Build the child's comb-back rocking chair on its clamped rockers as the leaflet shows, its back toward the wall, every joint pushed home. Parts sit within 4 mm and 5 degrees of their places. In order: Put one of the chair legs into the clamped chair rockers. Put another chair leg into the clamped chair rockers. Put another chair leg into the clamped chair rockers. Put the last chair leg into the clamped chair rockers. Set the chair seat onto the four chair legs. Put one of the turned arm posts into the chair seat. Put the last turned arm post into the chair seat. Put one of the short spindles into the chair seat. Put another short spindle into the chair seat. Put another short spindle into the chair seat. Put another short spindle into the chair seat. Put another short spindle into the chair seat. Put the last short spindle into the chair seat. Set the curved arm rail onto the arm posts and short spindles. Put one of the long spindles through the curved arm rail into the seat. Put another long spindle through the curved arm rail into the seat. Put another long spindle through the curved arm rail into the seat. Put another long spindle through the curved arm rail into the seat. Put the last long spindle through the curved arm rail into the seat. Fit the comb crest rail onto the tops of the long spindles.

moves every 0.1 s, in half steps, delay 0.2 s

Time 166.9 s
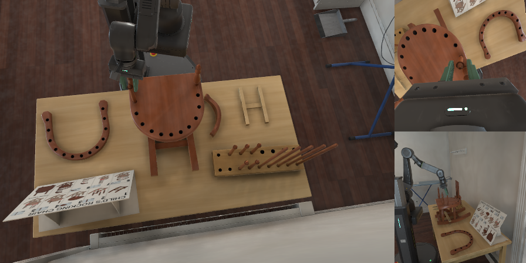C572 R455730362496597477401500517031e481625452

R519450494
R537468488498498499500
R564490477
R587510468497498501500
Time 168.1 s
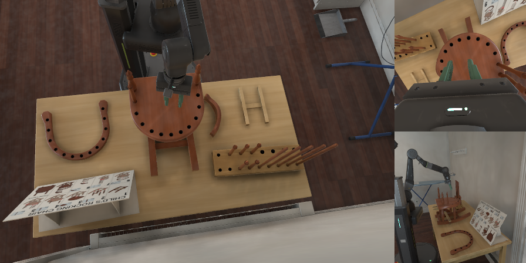C572 R502733343497596472400500510036e493629440

R591542468494494498500
R591544468494492498500
R588546469494492500500
R588548469494492500500
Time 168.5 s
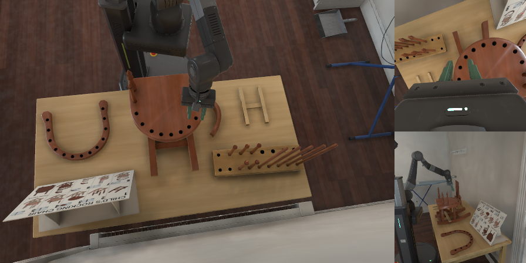C572 R522743335499595468400500504036e503634429

R587548468494492500500
R586550470496494499500
R585552472496494499500
R583556473
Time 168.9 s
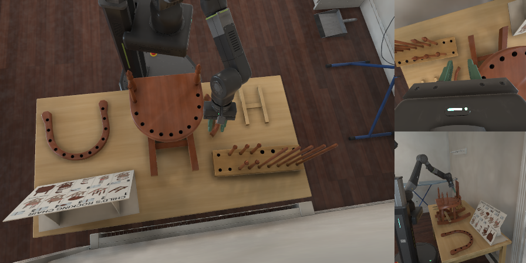C572 R540753329500594465400500500036e515643419

R576562473496496499500
R567566476496496499500
R546558485
R524544494498498499500
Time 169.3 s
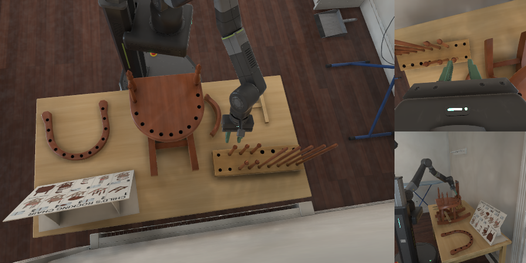C572 R558769322501593463400500497036e528655410

R506524500
R499506502
hold
hold
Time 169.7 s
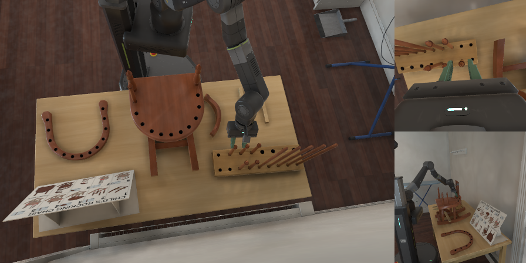C572 R560773321502593463400500496036e531659408

hold
hold
R495496502
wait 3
R499518502
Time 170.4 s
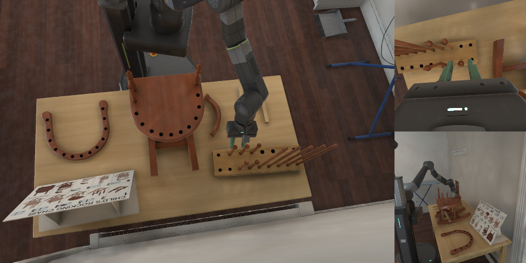C572 R559773321502593463400500496036e531659408

R497538503
R497546503
R499540502
R499534502
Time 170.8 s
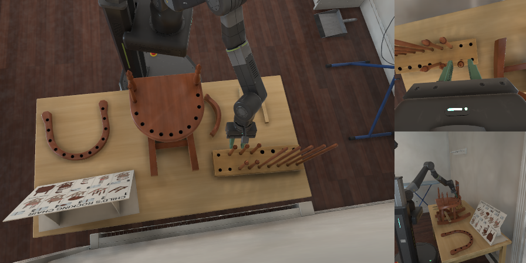C572 R559779322502593463400500496036e532662405

R499524502
R499512502
hold
hold
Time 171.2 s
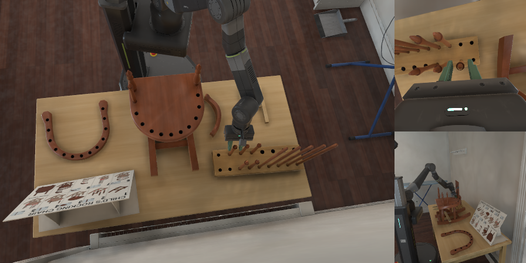C572 R559786322501593463400500496036e534666403

R497498501500500500464
hold
hold
R499496504
hold
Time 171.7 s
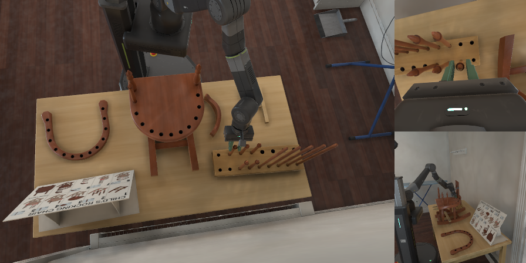C572 R559786321501593463400500496018e534666403

hold
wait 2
R499476502
R497452501
R495434502
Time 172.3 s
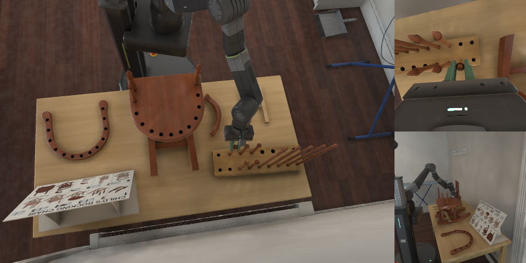C572 R559784322501593463400500496018e533665404

R488424504
R473414505500502500500
R457408507
R445408509500504500500
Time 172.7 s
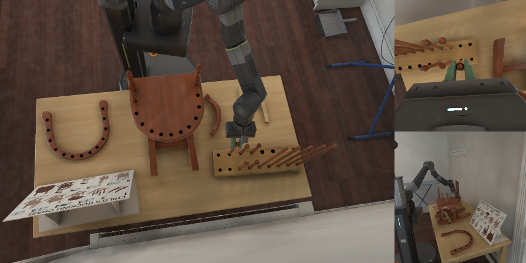C572 R558771322502593463400500496018e528655410

R440412512
R436416512499504502500
R429420512499506502500
R427424513500508500500
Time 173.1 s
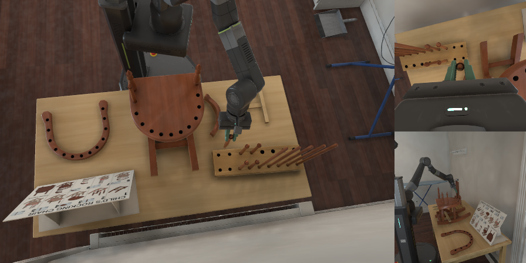C572 R546751324501593463400500498018e517644419

R425426512500508500500
R422430515500508500500
R418434518500508500500
R413440521500508500500
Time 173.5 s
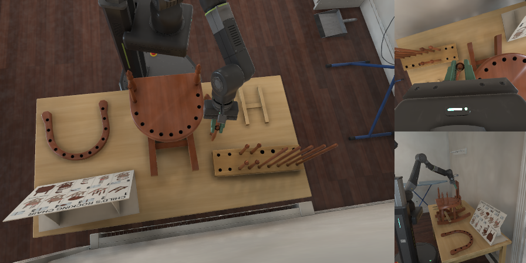C572 R529734326499593462400500504018e506635428

R410448524501510503500
R407456527501512503500
R404462528500512500500
R403472532500510500500
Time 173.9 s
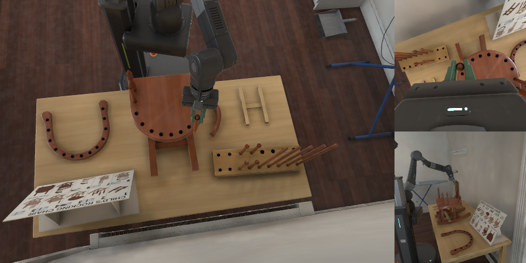C572 R510722331496593463401500511018e496630437

R402478534499510502500
R402486534499510502500
R402492534500510500500
R401498536500510500500
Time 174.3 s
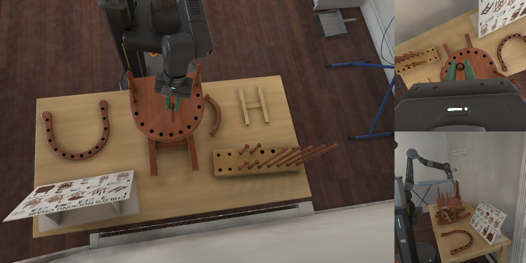C572 R488716338493593463402500519018e489626446

R403506536501508503500
R413520533501506503500
R426534528500504500500
R452540518500504500500
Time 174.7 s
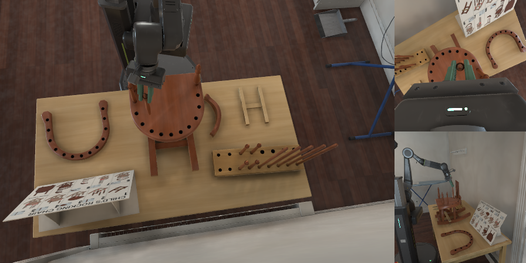C572 R464718346491593464403500525018e484625451

R477538511
R494522504
R501506503
hold
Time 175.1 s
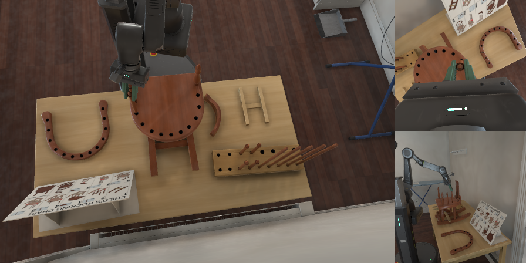C572 R457726349490593464404500527018e482626448

hold
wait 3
R504500501
hold
hold
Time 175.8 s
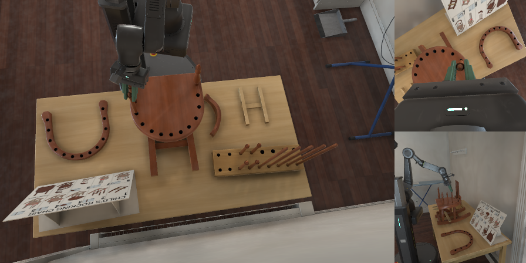C572 R457726349490593464404500527018e482626448

hold
R502506501
R502516501
R501520503
R501520503
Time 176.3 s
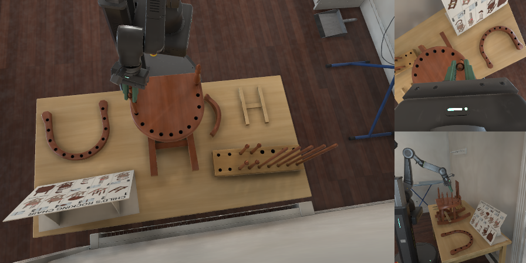C572 R458728349490593464404500527018e482626447

R500520500
R501520503
R501520503
R501516503
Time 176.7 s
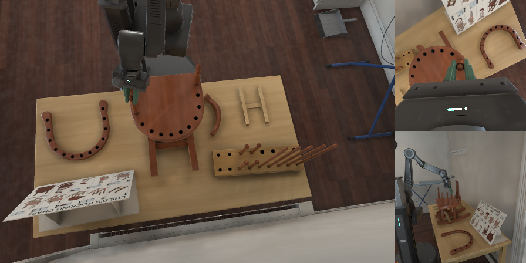C572 R457733349490593464404500527018e482627444

R502508501
R501502503
hold
hold
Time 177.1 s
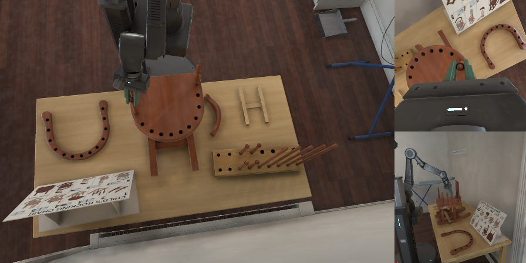C572 R458735349490593464404500527018e482627443

hold
R501502503500500500513
hold
hold
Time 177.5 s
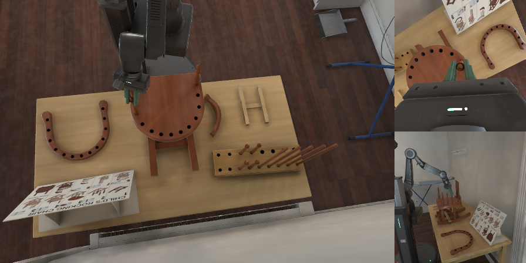C572 R458735349490593464404500527018e482627443

hold
hold
hold
hold
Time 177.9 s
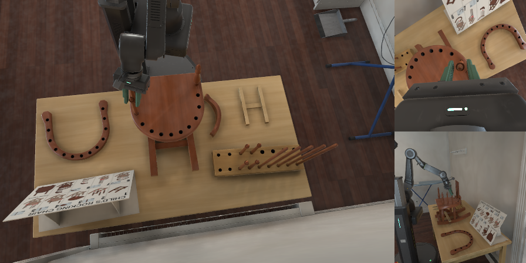C572 R458735349490593464404500527031e482627443

hold
hold
hold
R502474501
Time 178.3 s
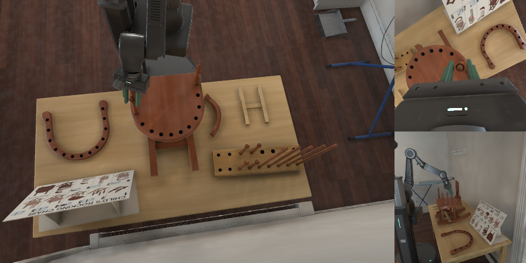C572 R458735349490593464404500527031e482627443

R502448501500500500505
R501434503
R506436502
R522450498
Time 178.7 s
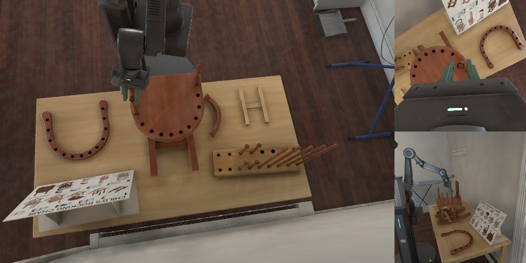C572 R458726349490593464404500527035e482626448

R543470493500498500500
R571496486500494500500
R592514481500492500500
R601528480500492500500
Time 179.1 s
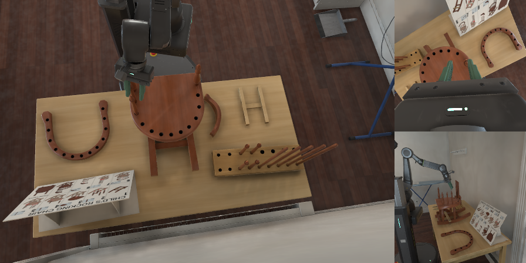C572 R467719347491593464403500525036e484625451

R603536481500492500500
R601540482500490500500
R601542482498486499500
R601542482498484499500
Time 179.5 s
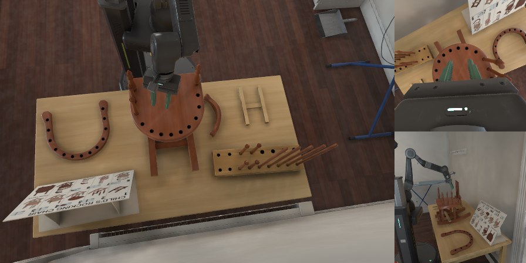C572 R489727342492593464402499519036e490627443

R599542482500484500500
R599542480501484498500
R599542480499482497500
R599542482499480497500
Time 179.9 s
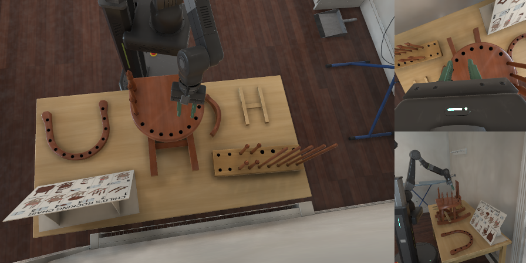C572 R511736337497593463400499507036e499631434

R599544482500480500500
R599544480500482500500
R598544479499484497500
R597542481499484497500
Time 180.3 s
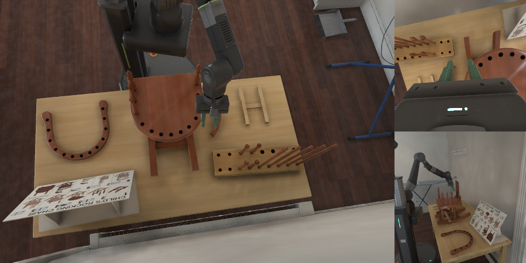C572 R533746332502593463400499492036e510638425

R596544483500486500500
R594548482500488500500
R591550481498490499500
R586556481499490497500
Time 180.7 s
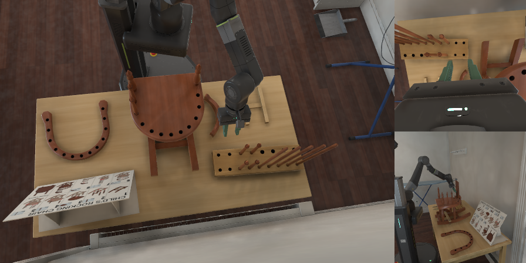C572 R555757327506593464402499482036e523647417

R578560485501492498500
R553556490500494500500
R529546496498496499500
R509524499
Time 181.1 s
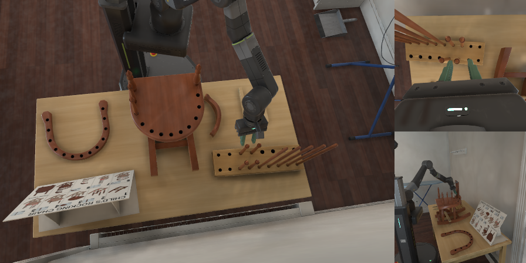C572 R572772323508593464403499476036e534659410

hold
hold
hold
hold
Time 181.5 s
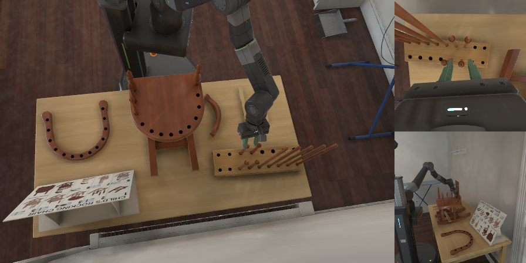C572 R573774323509593464403500475036e535661409

hold
hold
R496496500
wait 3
R499518504
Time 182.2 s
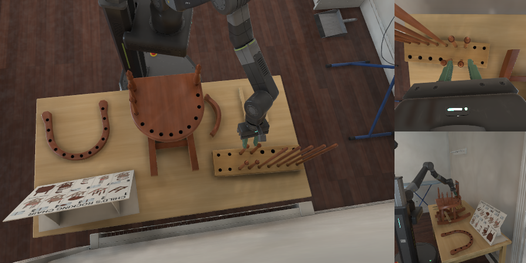C572 R573773322509593464403500475036e535661409

R498536506
R499544504
R499540504
R497534503
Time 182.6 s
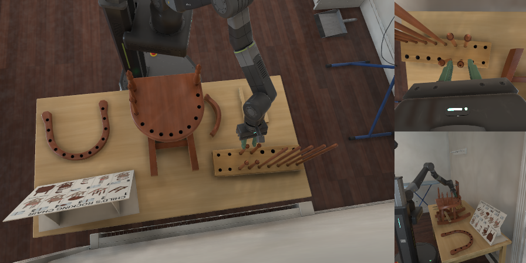C572 R573781323509593464403500475036e537665407

R497524501
R497512501
R499504502
hold
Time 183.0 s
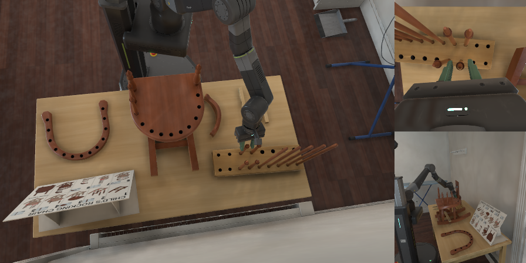C572 R573786323509593464403500475036e538668404

R499496502500500500464
hold
hold
hold
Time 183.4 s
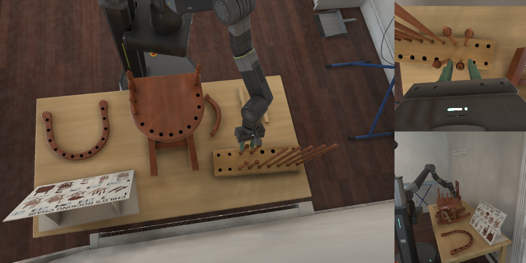C572 R573786323509593464403500475036e538668405

hold
hold
hold
hold
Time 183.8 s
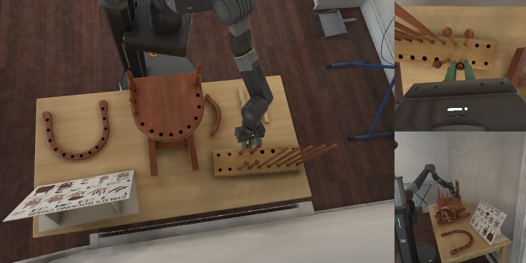C572 R573786323509593464403500475018e538668405

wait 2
R499476504
R497452503
R495434502
R491424501500502500500
R478414502
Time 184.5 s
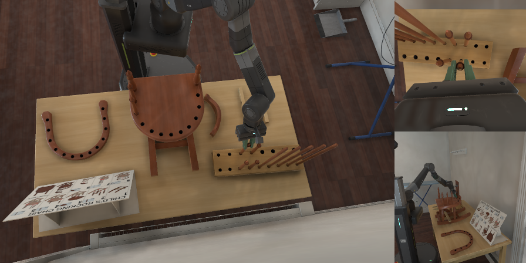C572 R572777323509593464403500475018e536663407

R463406503500504500500
R447406504500506500500
R441412503500506500500
R435416503500506500500
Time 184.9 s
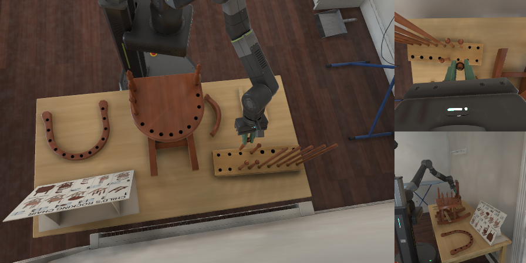C572 R565758323508593463402500478018e527652414

R430420504500508500500
R423428505500510500500
R418434508500510500500
R411440509500512500500
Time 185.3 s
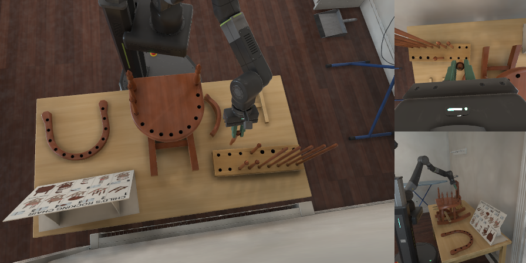C572 R550741324506593463401500484018e516642421

R407446510499512502500
R403456513501512503500
R403462515500514500500
R402468517500514500500
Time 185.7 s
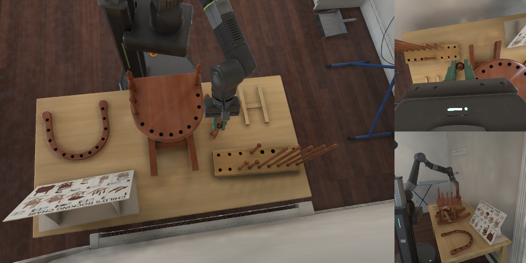C572 R529729326503593463400500493018e505635429

R399472518500514500500
R399476520499514502500
R397480519499514502500
R397484519500512500500
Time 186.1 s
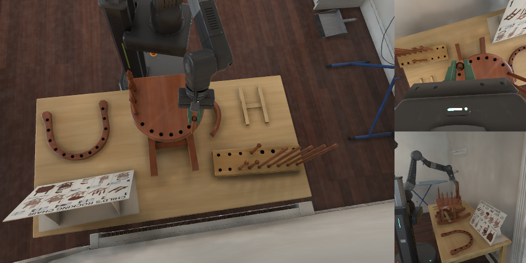C572 R507723330499593462400500504018e496630435

R397488519502510501500
R399490520501510503500
R399496520499510502500
R402506521
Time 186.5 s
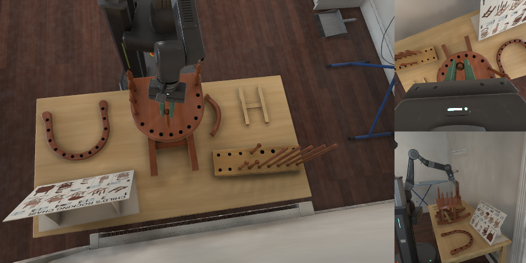C572 R484720334496593463401500512018e489628440

R412514518500506500500
R439522514
R467526507
R488516504499502502500
